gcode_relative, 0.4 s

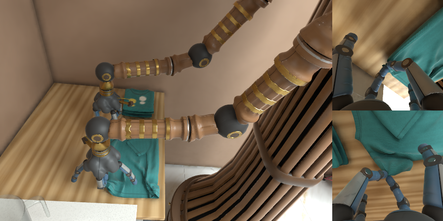R 693 -59 81, 1 0 -100, 74 67 1, 0, tips 0 -14 176, 116 0 177, 0 6 174, -116 0 177. L 616 234 54, 0 0 -100, 13 -99 0, 0, tips 0 10 175, 116 0 177, 0 -8 173, -116 0 177. Camera 415 692 827, 1 -77 -63, -99 -10 12

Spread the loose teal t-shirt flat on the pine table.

T1 G91 G1 X-39.6 Y-3.8 Z24.4 A0.0 B0.0 C0.0 S0.0
T2 G91 G1 X-22.4 Y-2.2 Z12.4
